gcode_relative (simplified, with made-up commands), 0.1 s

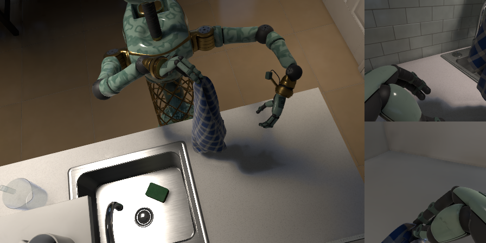R 438 95 1485, 73 66 -18, 13 12 98, 0, tips 12 33 105, 18 42 105, 2 39 105. L 432 309 1100, -5 -67 -74, -100 8 -1, 40, tips 13 -13 105, 18 -66 105, 4 -66 106. Camera 874 36 2182, -42 -1 -91, 21 97 -11

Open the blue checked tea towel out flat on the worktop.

T1 G91 G1 X3.8 Y-3.2 Z0.5 A-0.1 B0.1 C-5.7 S0.2
T2 G91 G1 X1.5 Y-4.2 Z0.8 A-0.2 B-0.1 C1.8 S39.7
